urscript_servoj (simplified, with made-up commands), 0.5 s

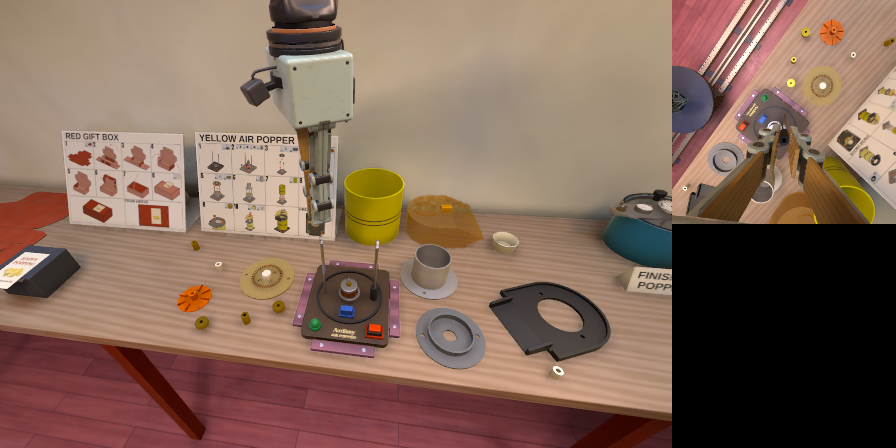R joints -37 30 102 0 49 -82, 618 450 244, 0 0 -100, 87 49 0, 14. Torso joints 52. Base. Camera 202 349 545, 77 13 -62, 14 -99 -3
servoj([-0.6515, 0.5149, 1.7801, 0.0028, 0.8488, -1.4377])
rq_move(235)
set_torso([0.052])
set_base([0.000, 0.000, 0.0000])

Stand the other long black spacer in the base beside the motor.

servoj([-0.6530, 0.5301, 1.7931, 0.0024, 0.8194, -1.4364])
rq_move(255)
set_base([0.000, 0.000, -0.0002])
